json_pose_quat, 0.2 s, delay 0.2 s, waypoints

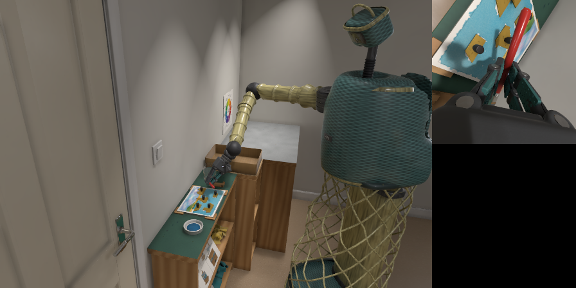R 697 -310 83, 63 12 -77, 77 -9 63, 12. Camera 1033 1161 944, -23 -89 -38, -97 24 1
{"arm": {"position": [0.697, -0.310, 0.083], "rotation": [0.186, 0.679, 0.650, 0.288], "gripper": 0.012}}

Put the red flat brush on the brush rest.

{"arm": {"position": [0.679, -0.322, 0.074], "rotation": [0.139, 0.608, 0.752, 0.214], "gripper": 0.000}}
